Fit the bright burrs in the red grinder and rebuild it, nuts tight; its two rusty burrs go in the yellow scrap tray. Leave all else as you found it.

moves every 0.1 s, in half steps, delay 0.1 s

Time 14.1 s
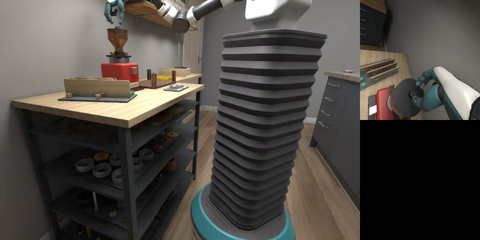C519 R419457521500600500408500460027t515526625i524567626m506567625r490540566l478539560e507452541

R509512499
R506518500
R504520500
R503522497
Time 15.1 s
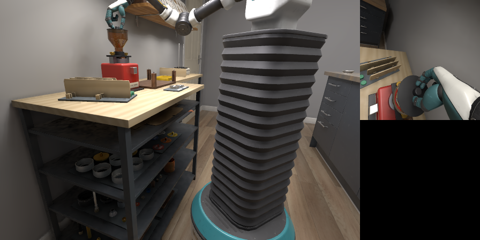C519 R419463521500600500408500460027t515526625i524568626m506567625r490540566l478539560e510454544

hold
Rt500506500i500494500m500495500
Rt500505500i500494500m500494500
Rt500504499i499497499m500498499l501500499
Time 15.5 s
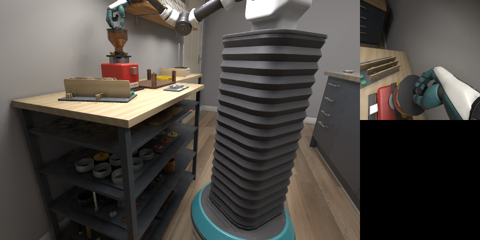C519 R419463521500600500408500460017t515530625i524562626m506562626r490540566l478539560e510454544

Rt501511497i499495498m500496498r500501498l501500498
Rt501518494i498492497m499494497r500500497l501500497
Rt502518494i498491497m499493497
R503488497t502519494i498489497m499491497r500500497l501500497
R505474498m500491496r500500497
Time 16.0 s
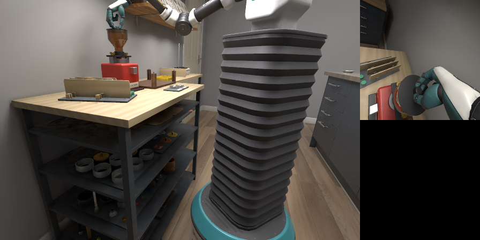C519 R419463521500600500408500460014t515533624i524562626m506561625r490540564l479539558e510454544

R514462486t502519493l500500498
R531456469500496500500i498489496r500500497l500500498
R551468444500492500500
R568488427502490501500r500501497l500501498
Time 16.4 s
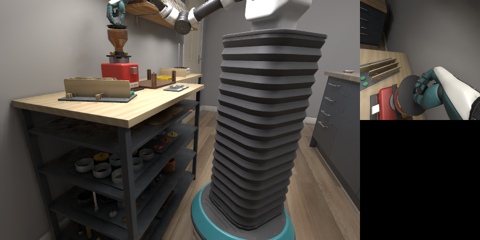C519 R422458519500600500409500460013t515533624i524561626m506561625r490540561l479539555e509453544

R577510418500490500500t502520493l500501498
R581520415500488500500r500501498l500501498
R578524416499488497500r500501498l500501498
R577526411499488497500
